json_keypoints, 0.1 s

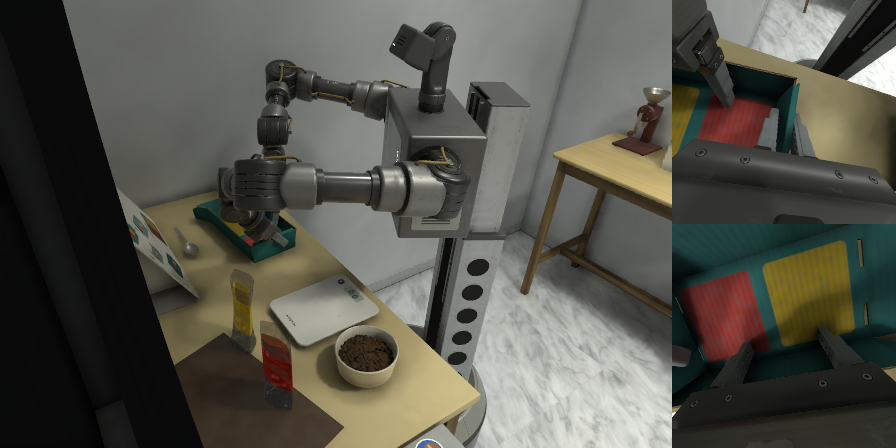R 490 -95 17, 19 13 -97, 57 -82 0, 90. L 429 26 38, -50 -38 -78, -59 81 -1, 17. Base. Camera 341 1148 808, -5 -84 -54, -100 4 3
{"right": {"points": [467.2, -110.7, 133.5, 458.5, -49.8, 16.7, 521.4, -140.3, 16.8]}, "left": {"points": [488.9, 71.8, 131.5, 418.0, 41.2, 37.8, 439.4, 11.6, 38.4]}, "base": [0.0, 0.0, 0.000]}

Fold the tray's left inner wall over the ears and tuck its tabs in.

{"right": {"points": [468.2, -111.1, 129.2, 459.6, -50.7, 12.1, 522.5, -141.0, 12.6]}, "left": {"points": [490.0, 70.6, 123.8, 420.8, 37.6, 30.5, 437.0, 15.1, 30.5]}, "base": [-0.2, 0.0, 0.000]}
